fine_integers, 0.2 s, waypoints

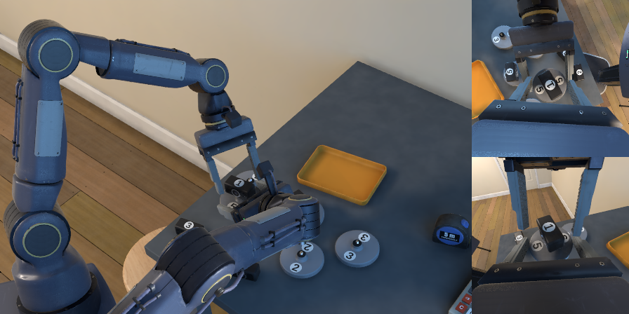R 459 260 968, -37 79 -48, 91 42 0, 89. L 457 266 1013, 9 -49 -87, -98 -19 0, 73. Camera 357 -824 2162, 7 71 -70, 97 -20 -11
45885,25970,96809,-11541,-18133,-6834,8919,45693,26591,101306,21205,-17536,5650,7322

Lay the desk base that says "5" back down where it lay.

45905,25938,96880,-11587,-18111,-6782,7300,45703,26578,101006,17130,-20851,4558,7322
